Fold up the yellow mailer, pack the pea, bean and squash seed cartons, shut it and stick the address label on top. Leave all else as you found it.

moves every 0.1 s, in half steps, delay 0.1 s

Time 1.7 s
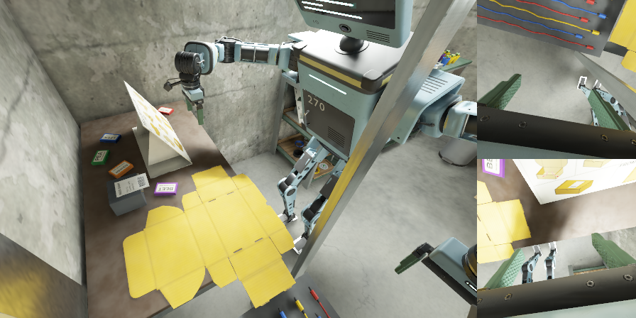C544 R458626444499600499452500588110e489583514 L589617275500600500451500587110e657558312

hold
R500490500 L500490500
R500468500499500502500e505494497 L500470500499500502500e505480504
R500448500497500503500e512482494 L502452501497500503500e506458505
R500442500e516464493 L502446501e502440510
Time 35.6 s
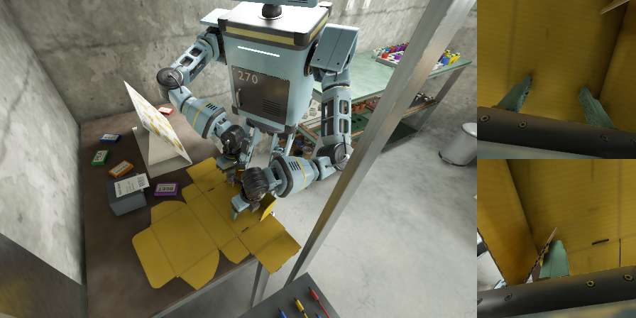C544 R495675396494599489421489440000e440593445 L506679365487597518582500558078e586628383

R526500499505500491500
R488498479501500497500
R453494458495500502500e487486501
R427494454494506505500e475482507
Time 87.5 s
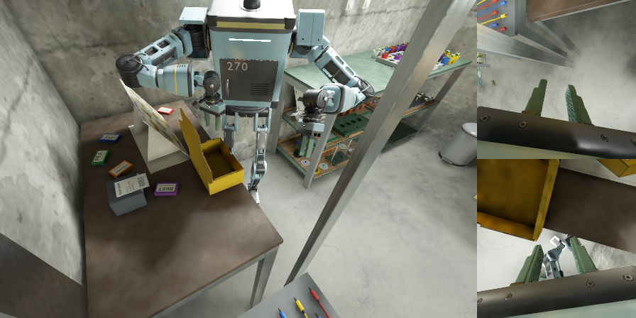C544 R474651459496600494416500554045e399587462 L567644405487584448475548584032e638613475

B492491519
hold
hold
hold
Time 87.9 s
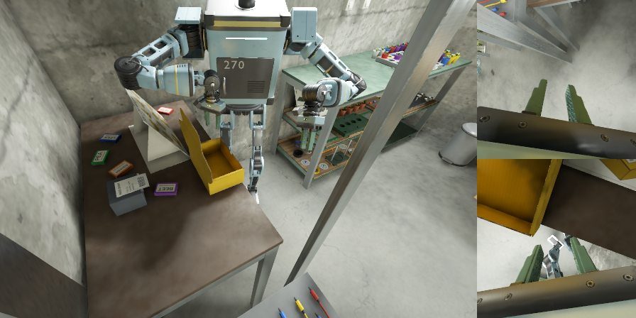C544 R474651461497600494412500548045e400587458 L571644413491584447469548582032e637613487

hold
hold
hold
hold
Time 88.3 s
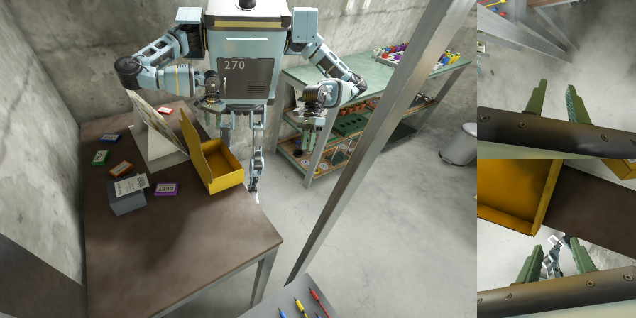C544 R474651460497600494412500548045e400587458 L571645413491584447469548582032e637613487

R462470499507506495500
R423440499514512490504
R407428498516514489500
R409430500516514491506
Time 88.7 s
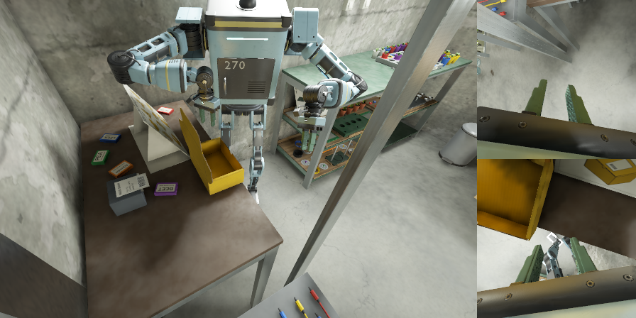C544 R466645460500600499414501552047e389582466 L571645412491584447469548582032e637613487

R411428499516514491500
R412428495514512490503
R408432490509506493500
R405436485503500496505
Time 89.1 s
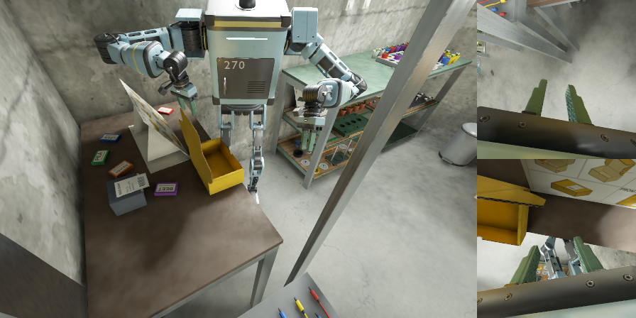C544 R446629460509599509420501560056e373573490 L571645413491584447469548582032e637613487

R403440477493488503500
R400444468482476509505
R399448462473466514500
R396450457469460517506
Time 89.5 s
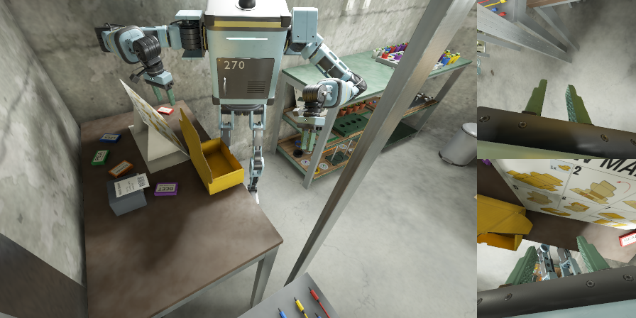C544 R425615456507600505415503553066e367570508 L571645413491584447469548582032e637613487

R394456455469458517500
R391464459473460514504
R388476466478466510500
R385488472484470507500e498510548
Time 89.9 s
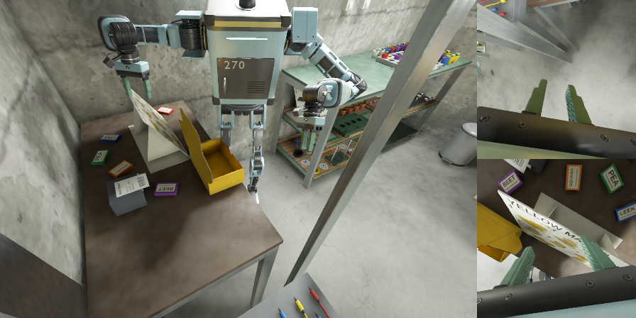C544 R401605447498599484403502525076e366569521 L571645413491584447469548582032e637613487

R386500478491474505500
R386508480498478502500
R385512484500482502500
R387514484500482502503
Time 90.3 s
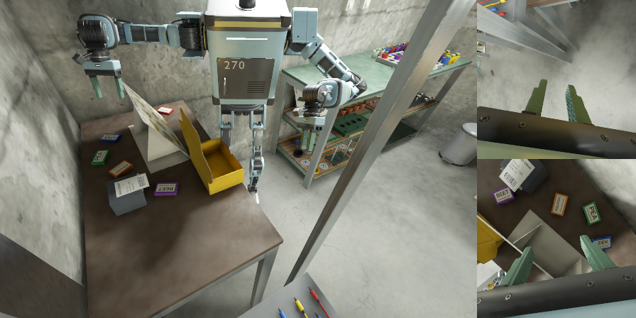C544 R376604442499597476400501506076e366570529 L571645413491584447469548582032e637613487

R391526485500482500500
R399542484500484500500
R423570487500488502500
R451592489500492502500
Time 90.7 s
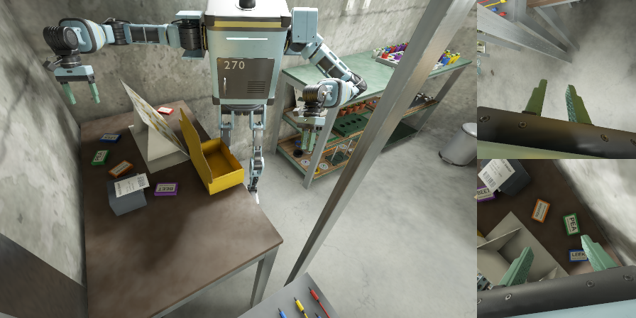C544 R352610439502597476400501493079e366570527 L571645413491584447469548582032e637613487

R473606491
R487610494
R493610495
R493610495
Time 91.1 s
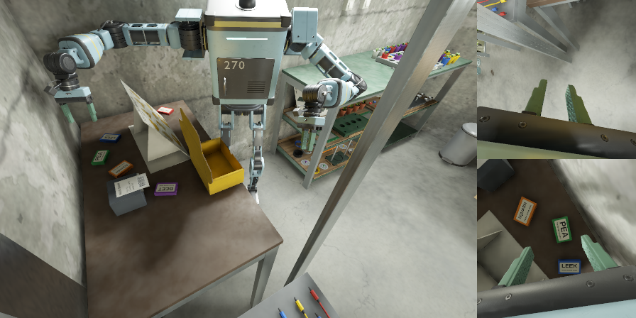C544 R344631438502597477401500489079e366571524 L571645413491584447469548582032e637613487

R493610495
R492600497
R494562499
R498520500
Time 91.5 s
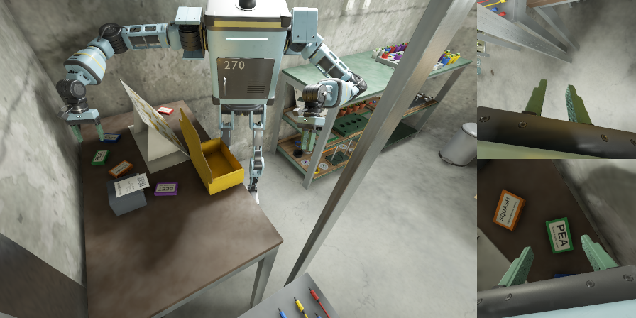C544 R343655436502597477401500489079e366574517 L571645413491584447469548582032e637613487

hold
hold
R500500500
hold
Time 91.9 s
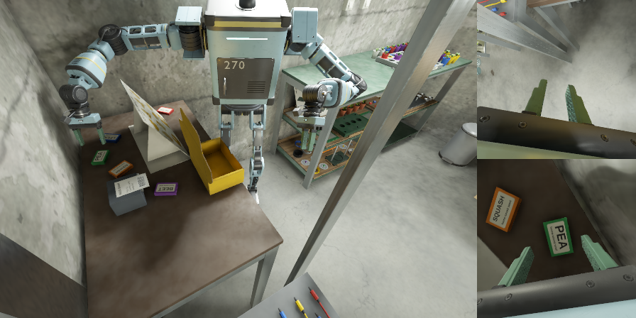C544 R342657436502597476401500489079e366574516 L571645413491584447469548582032e637613487

hold
R500500500
hold
R500500498
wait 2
R500524500
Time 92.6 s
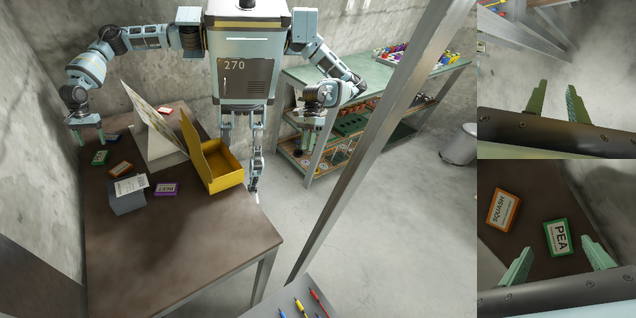C544 R342657436502597476401500489079e366574516 L571645413491584447469548582032e637613487

R500548500
R500558500
R498554500
R500550500
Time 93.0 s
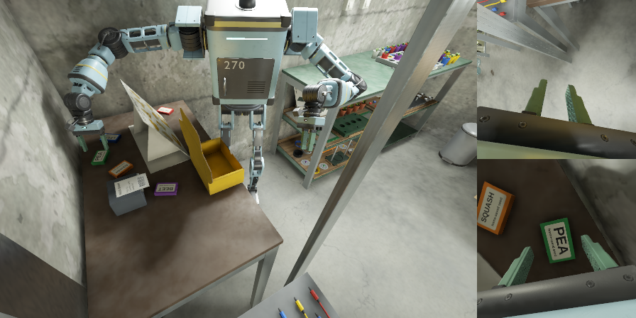C544 R342667436502597477401500489079e367576512 L571645413491584447469548582032e637613487

R500546500500500500497
R500542502
R500534500
R500518500
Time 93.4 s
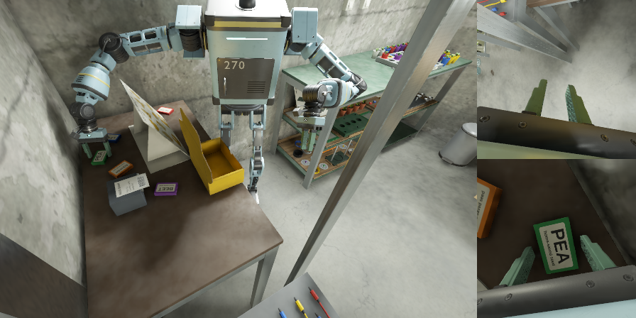C544 R342677436502597477401500489076e368580508 L571645413491584447469548582032e637613487

hold
R500500500
R500500498498500500497
hold
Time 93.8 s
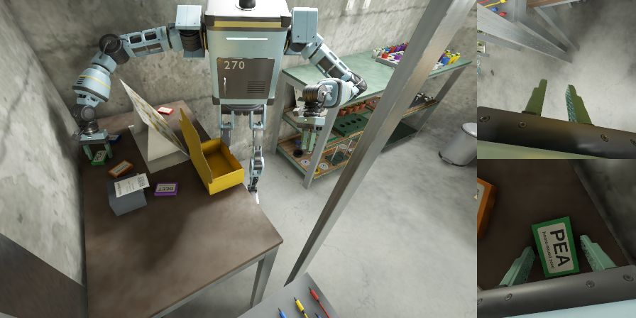C544 R342678436502597477401500489076e368581506 L571645413491584447469548582032e637613487

hold
R500500502500500500497
hold
R500500500502500500497
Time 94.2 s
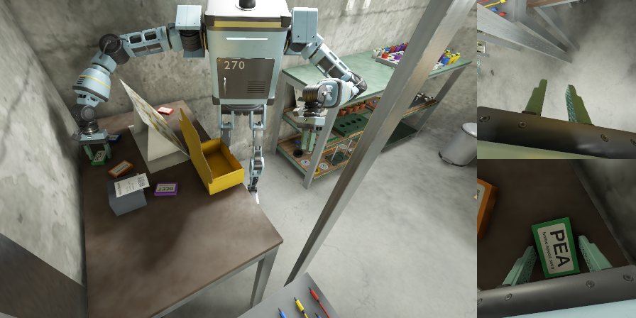C544 R342678436502597476401500489070e368581507 L571645413491584447469548582032e637613487

hold
R500500498500500500497
R500500500
R500500500500500500497
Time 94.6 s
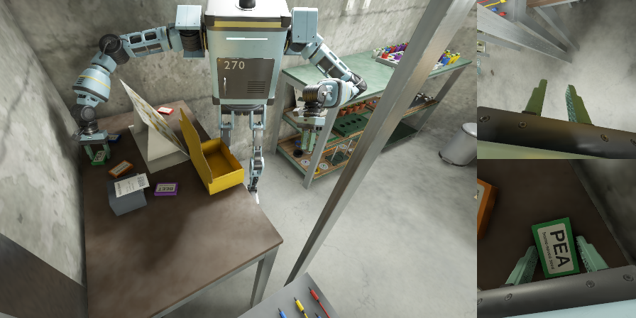C544 R342678436502597476401500489064e368581506 L571645413491584447469548582032e637613487

hold
R500500500500500500497
hold
R502500500500500500497
